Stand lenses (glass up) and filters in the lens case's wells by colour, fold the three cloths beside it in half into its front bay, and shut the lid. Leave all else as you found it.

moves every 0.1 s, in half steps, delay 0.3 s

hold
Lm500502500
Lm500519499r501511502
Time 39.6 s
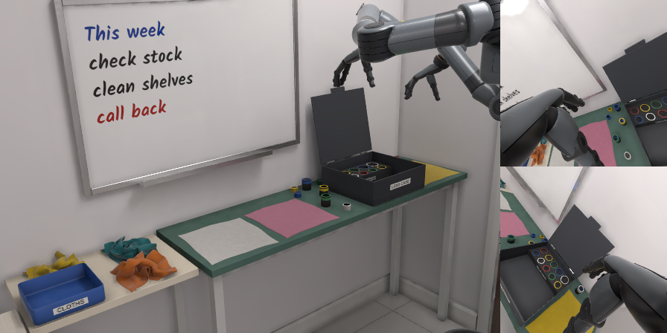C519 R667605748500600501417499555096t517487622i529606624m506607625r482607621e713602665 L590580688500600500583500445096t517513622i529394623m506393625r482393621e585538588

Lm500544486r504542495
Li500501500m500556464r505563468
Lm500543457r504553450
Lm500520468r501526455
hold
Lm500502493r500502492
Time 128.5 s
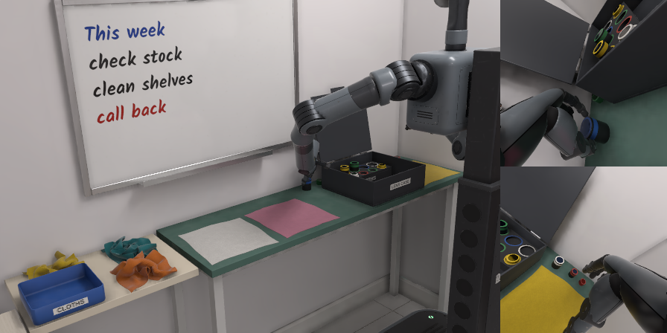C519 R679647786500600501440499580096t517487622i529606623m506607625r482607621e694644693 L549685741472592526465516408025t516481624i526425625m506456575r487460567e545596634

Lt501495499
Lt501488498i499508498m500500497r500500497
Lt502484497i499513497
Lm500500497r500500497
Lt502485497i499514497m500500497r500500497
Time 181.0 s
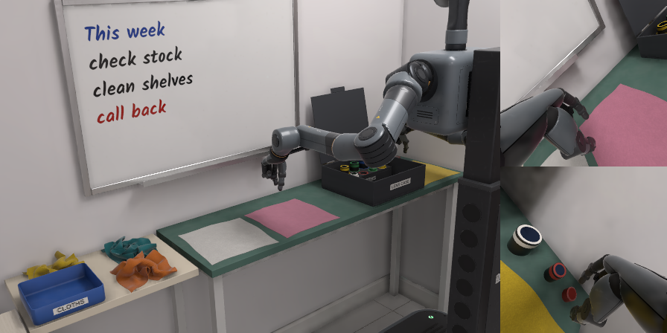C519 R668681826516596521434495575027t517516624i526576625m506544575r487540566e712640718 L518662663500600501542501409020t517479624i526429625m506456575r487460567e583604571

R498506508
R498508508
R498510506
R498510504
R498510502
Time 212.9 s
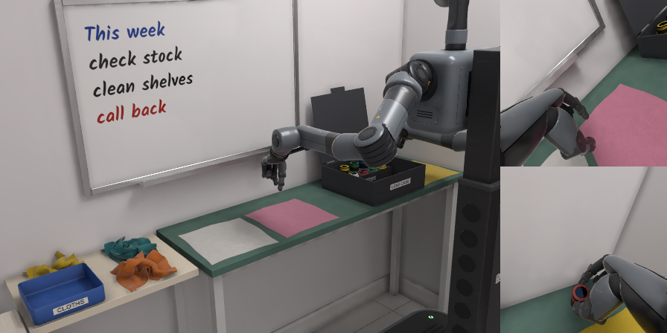C519 R657675816457589512515494599015t516525623i525569625m506544564r487541558e716643706 L518662663500600501542501409020t517479624i526429625m506456575r487460567e583604571

R502442434498504500500e517500463
R493456424498504500500e529496461
R475470419500506500500e519498461
R459482422500506500500e513498470
R445490428498506500500e503500484
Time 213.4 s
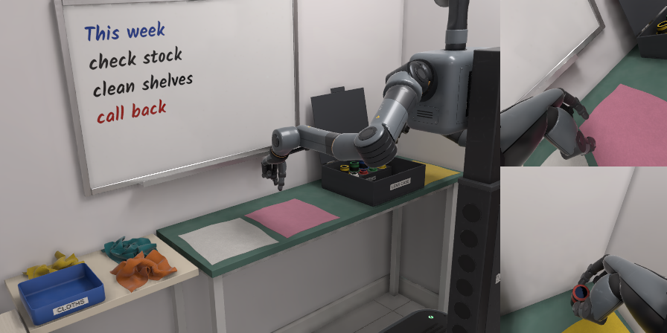C519 R658657802457589514518494598015t516525623i525569625m506545563r487542557e722642698 L518662663500600501542501409020t517479624i526429625m506456575r487460567e583604571

R434496434498504500500e496502496
R428500439500504500500e490502508
R426500441500504500500e482504513
R426500443500504500500e479504523
R426500443498504502500e475504525
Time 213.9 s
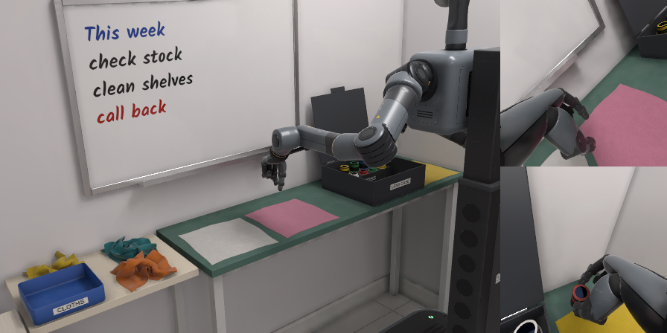C519 R643654783458589516524494597015t516525623i525569625m506545563r487542557e722642694 L518662663500600501542501409020t517479624i526429625m506456575r487460567e583604571

R426498443e471502531
R426498443500502500500e463504529
R428500443500504500500e459502535
R426500443500504500500e454500542
R426498443498504500500e448498542
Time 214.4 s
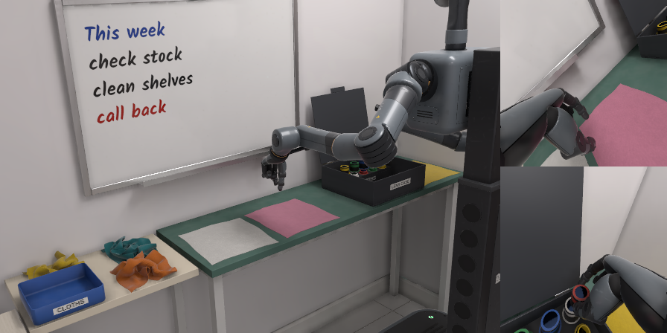C519 R625654769458589517527494596015t516525623i525569625m506545563r487542557e714643701 L518662663500600501542501409020t517479624i526429625m506456575r487460567e583604571

R426498443498504500500e441494540
R428500443500504500500e435494520
R428500443500504500500e430496495
R428502443e429496483
R428510445498502500500e431492481
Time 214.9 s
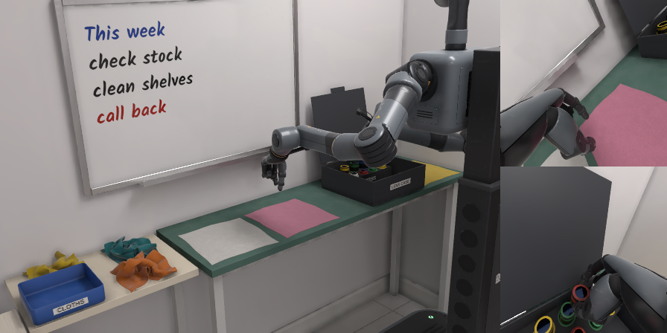C519 R606654754460589520531493595015t516525623i525569625m506545563r487542557e699643710 L518662663500600501542501409020t517479624i526429625m506456575r487460567e583604571

R432528455e440488488
R441544468500502502500e454484508
R462554489500502502500e475490515
R484556505e492496508
R494546510e500500502
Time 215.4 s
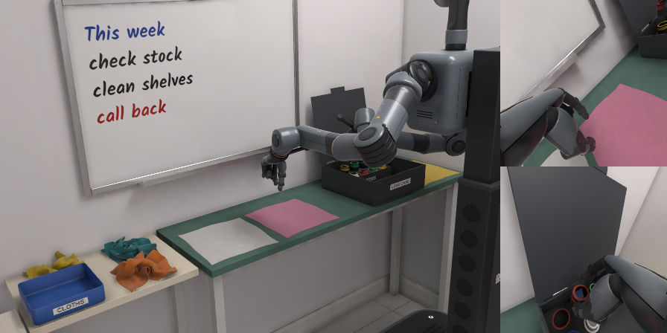C519 R585660739461589521535493594015t516525623i525569625m506545563r487542557e682640708 L518662663500600501542501409020t517479624i526429625m506456575r487460567e583604571

R498532506e502500502
hold
R500504500t505514497r500501500
R500500500
hold
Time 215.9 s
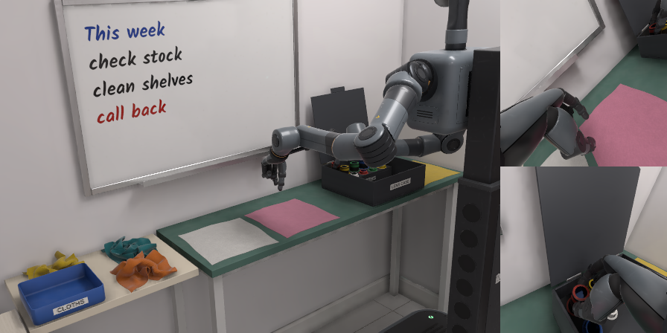C519 R582671741460589521535494593015t516525623i525569625m506545563r487542557e681639709 L518662663500600501542501409020t517479624i526429625m506456575r487460567e583604571

hold
R500504502
R500508504
R498510506t502514497
R498510504
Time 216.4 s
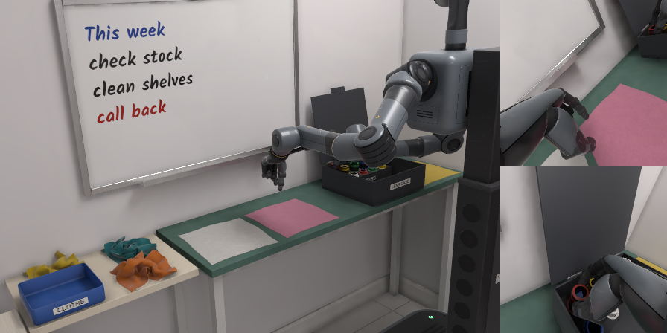C519 R582671741460589521535494593016t518524623i525569625m506545563r486543557e681639709 L518662663500600501542501409020t517479624i526429625m506456575r487460567e583604571

R500510504
R500510504
R500508502
R500504500
R500504500
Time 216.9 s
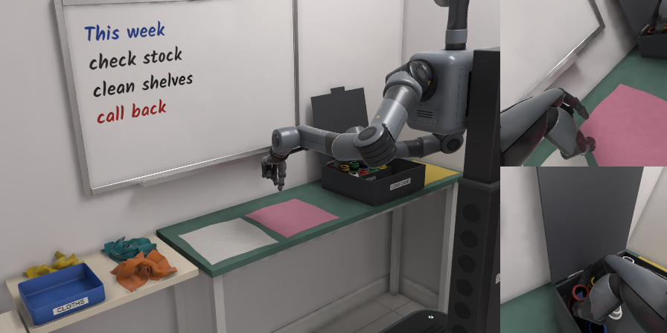C519 R582674742460589521535494593016t517524623i525569625m506545563r486543557e681639709 L518662663500600501542501409020t517479624i526429625m506456575r487460567e583604571

R500504500
R500504500
R502504500
R502504500
R500504500
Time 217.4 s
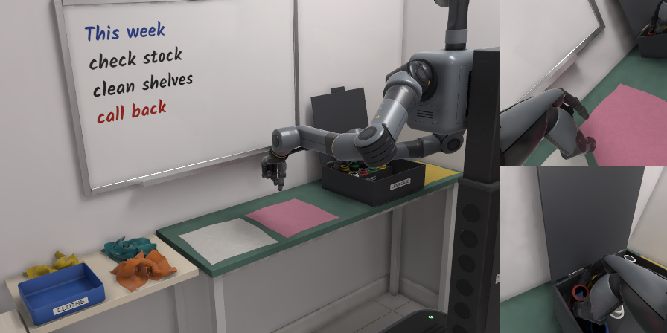C519 R582675742460589521535494593016t517524623i525569625m506545563r486543557e681639709 L518662663500600501542501409020t517479624i526429625m506456575r487460567e583604571

R500506500
R500506500
R500500500
hold
hold
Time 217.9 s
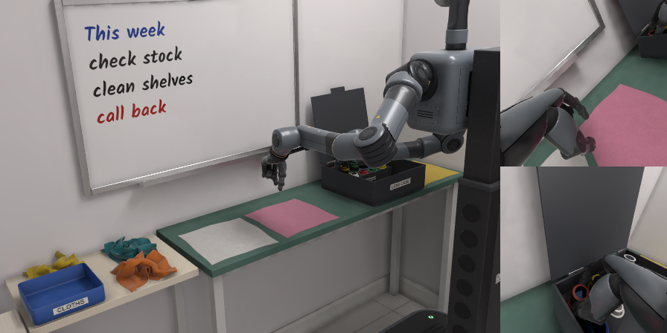C519 R582676742460589521535494593016t517524623i525568624m506545563r486543557e681639709 L518662663500600501542501409020t517479624i526429625m506456575r487460567e583604571

hold
hold
hold
hold
Rt502514497
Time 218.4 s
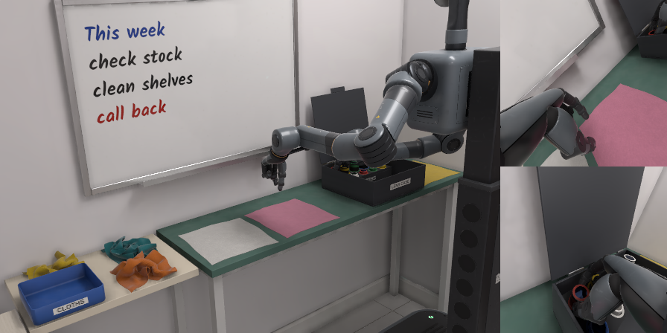C519 R582676742460589521535494593016t517524623i525568624m506545563r486543557e681639709 L518662663500600501542501409020t517479624i526429625m506456575r487460567e583604571

R502500500
R502498498
R502498498
R502500498
R502502500
R502502500
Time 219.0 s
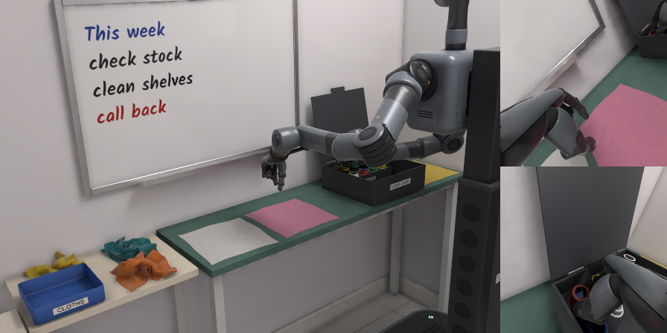C519 R582676742460589521535494593016t516524623i525568624m506545563r486543557e682639709 L518662663500600501542501409020t517479624i526429625m506456575r487460567e583604571

R500502500
R500504500
hold
R500502500
R500502500
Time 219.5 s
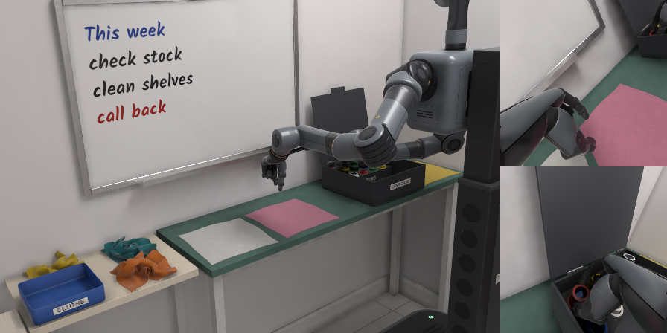C519 R582676742460589521535494593016t516524623i525568624m506545563r486543557e682640709 L518662663500600501542501409020t517479624i526429625m506456575r487460567e583604571

R500504500
hold
hold
R500500498i499488497
Rt501507499i499494499
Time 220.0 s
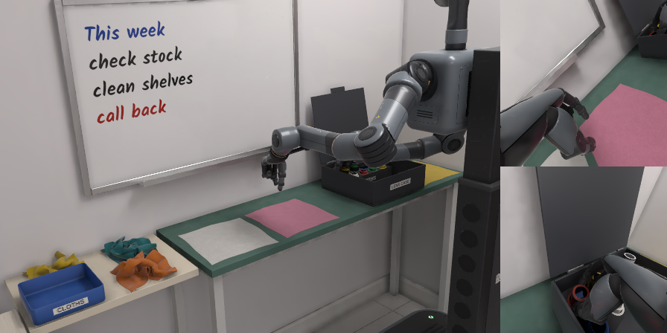C519 R582677742460589521535494593016t516524623i525568624m506545563r486543557e682640709 L518662663500600501542501409020t517479624i526429625m506456575r487460567e583604571

Rt500499500i500499500
Ri500501500
Rt500498500i500501500
Rt500498500i500502500
Rt500497500i500502500
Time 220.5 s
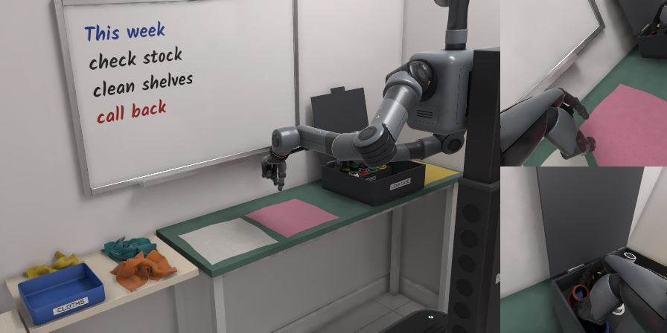C519 R582677742460589521535494593018t516523624i526570625m506545563r486543557e682640709 L518662663500600501542501409020t517479624i526429625m506456575r487460567e583604571

Rt500498500
hold
Rt500499500m500499505r500498504
Rt501499500m500498507r500497506
Ri500501500m500498508r500498507
Rm500500506r500499506
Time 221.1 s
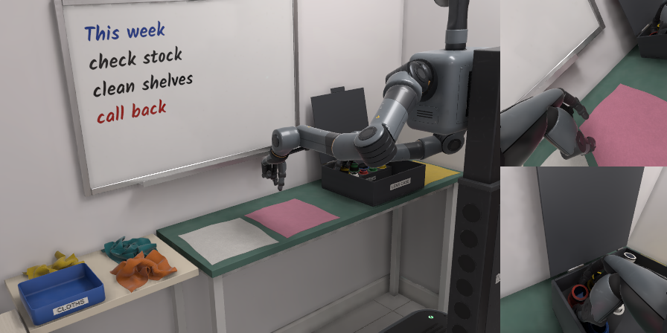C519 R582677741460589521535494593022t516520623i526572625m506544564r486543557e682640709 L518662663500600501542501409020t517479624i526429625m506456575r487460567e583604571

Rm500501505
R502494502e500494500 L500494500e500494500
R502480502r500500501e500480500 L500480500e500480500
R500464500r500500501e500464500 L500464500e500464500
R500458498e498456500 L502456500e500458500
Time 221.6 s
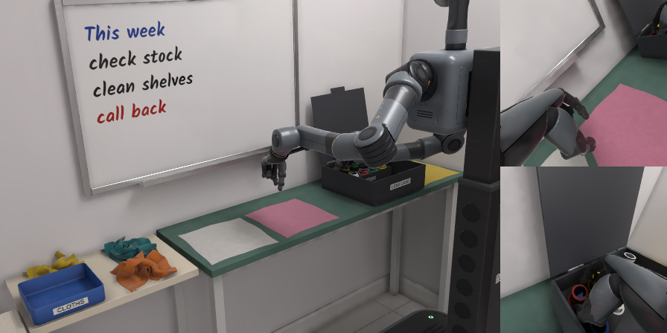C519 R582677742460589521535494593022t517520623i526573625m506544574r487540566e682639709 L518661663500600501542501409020t517479624i526429625m506456575r487460567e583603571

R500462500e498458500 L502460500e500460500
R500474500e500472500 L500474500e500472500
hold
hold
hold
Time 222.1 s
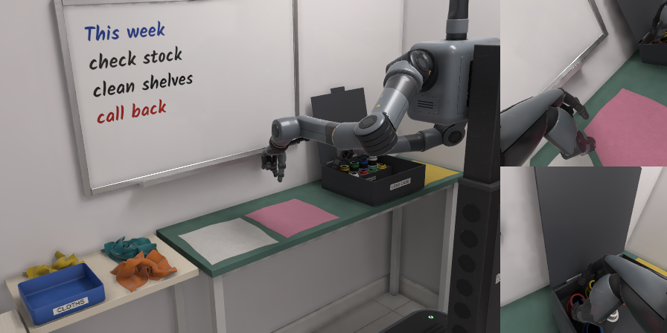C519 R582668742460589521535494593022t517520623i526573625m506544575r487540567e682630709 L518652663500600501542501409020t517479624i526429625m506456575r487460567e583594571

hold
R504492500500496498500
R506484498498492494500 L500500498
R508476496496490490500 L498502496
R508468494496486488500 L496502496500498500500
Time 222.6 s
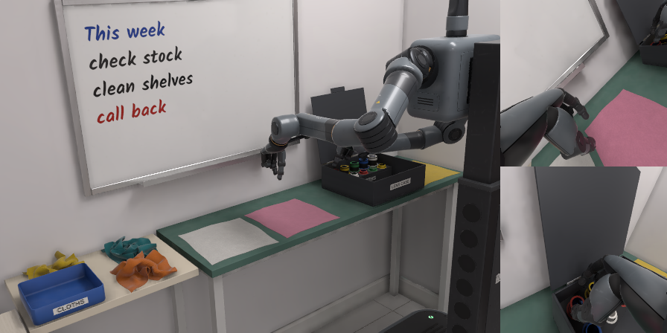C519 R582667741460589521535494594022t517520623i526573625m506544575r487540567e682630709 L518652663500600501542501409020t517479624i526429625m506456575r487460567e582594571

R508468492497482486500 L496502496
R506470490499478484500 L496502496
R504476490499476482500 L496502494502498502500
R502482490499476482500 L496502494
R500486488497476482500 L496502494500498500500
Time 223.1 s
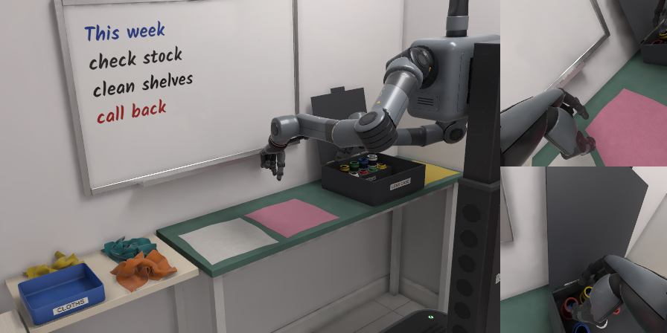C519 R585660740468594513521493597022t517520623i526573625m506544575r487540567e684630711 L517652662500600501543501410020t517479624i526429625m506456575r487460567e583594571

R500488488499476482500e497494520 L496504494500498500500
R500490488499476484500 L496504494
R498494488499476484500 L496504494500498500500
R498494488499476482500 L496502494
R498492488499476482500 L496502494500498502500
